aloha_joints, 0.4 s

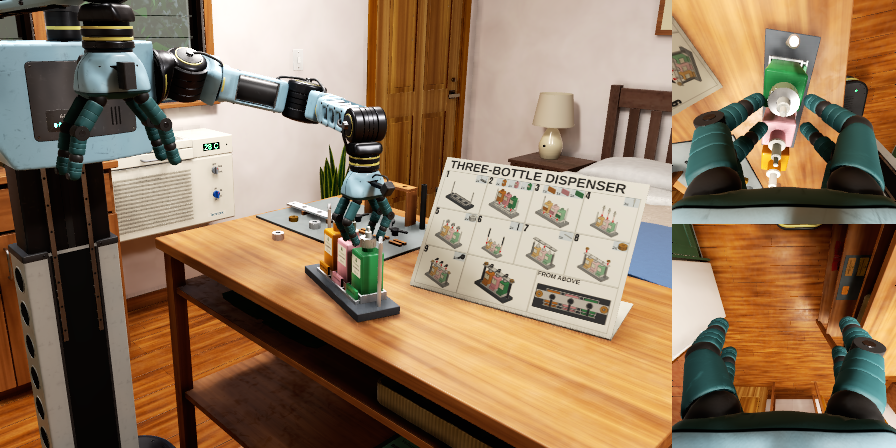R joints 115 21 -101 64 -69 99 133, 555 -125 383, 0 0 -100, 0 100 0, 112, tips 19 -66 131, 19 66 131, -19 66 131, -19 -66 131. L joints 56 66 -59 92 -104 90 -79, 484 387 148, 0 0 -100, -19 -98 0, 39, tips 18 28 131, 19 -28 131, -19 -27 131, -19 27 131. Torso joints 794. Base. Camera 1315 -444 548, -70 64 -31, 67 74 1
[0.973, 1.149, -1.032, 1.606, -1.810, 1.563, -1.371, 0.35, 0.018, 0.028, 0.131, 0.019, -0.028, 0.131, -0.019, -0.027, 0.131, -0.019, 0.027, 0.131, 2.002, 0.369, -1.758, 1.122, -1.200, 1.720, 2.315, 1.00, 0.019, -0.066, 0.131, 0.019, 0.066, 0.131, -0.019, 0.066, 0.131, -0.019, -0.066, 0.131, 0.794, 0.000, 0.000, 0.000]

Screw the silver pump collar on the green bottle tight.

[0.970, 1.103, -1.021, 1.610, -1.838, 1.580, -0.316, 0.35, 0.018, 0.028, 0.131, 0.019, -0.027, 0.131, -0.019, -0.027, 0.131, -0.019, 0.027, 0.131, 2.000, 0.370, -1.758, 1.124, -1.201, 1.718, 2.316, 1.00, 0.019, -0.066, 0.131, 0.019, 0.066, 0.131, -0.019, 0.066, 0.131, -0.019, -0.066, 0.131, 0.795, 0.000, 0.000, 0.000]
